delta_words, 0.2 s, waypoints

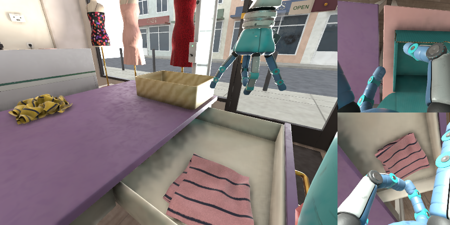R 191 96 362, 0 100 -1, -22 -1 -98, 5, tips 0 12 108, 84 0 118, 0 30 123, -76 0 122. L -377 -4 -85, -1 100 0, 25 0 -97, 40, tips 0 27 123, 95 0 109, 0 -27 123, -96 0 108. Base. Head -45 25. Camera 1046, 0 42 91, 100 0 0

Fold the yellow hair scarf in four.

R left 11 up 1 away 3 cw 5 open 11t500474512i510500492m500496500r483500490 L right 5 up 6 near 6 close 1t500500500i500500500m500500500r500500500 B505500492 E501500
